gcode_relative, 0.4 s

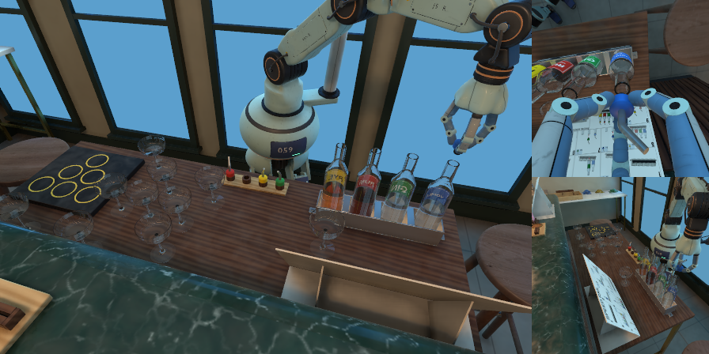R 555 252 308, 1 0 -100, 93 38 1, 21, tips 0 -16 146, 16 10 146, -17 11 146. Base. Camera 1044 -299 714, -75 16 -64, 21 98 -1

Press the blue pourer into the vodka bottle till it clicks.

G91 G1 X0.4 Y-0.1 Z-3.0 A0.0 B0.0 C0.2 S6.5
M100 (thumb) -1.0 -0.6 -0.1
M100 (middle) 1.1 -0.8 -1.1
